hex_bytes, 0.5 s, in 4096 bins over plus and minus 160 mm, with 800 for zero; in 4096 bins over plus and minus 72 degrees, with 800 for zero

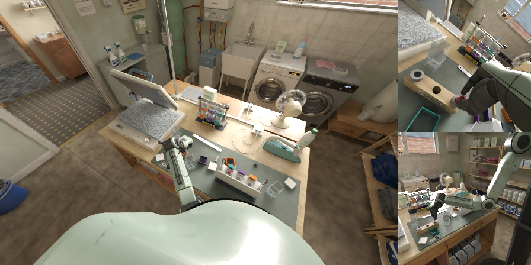R -102 837 532, 0 100 2, 50 -2 87, 6, tips 20 38 148, 21 71 150, 8 54 77, -13 51 68. Base. Camera 944, 0 78 63, 100 0 0

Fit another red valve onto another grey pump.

80381173A8167F4800ED57F08238008008008007F47FA8678017ED87A800800800
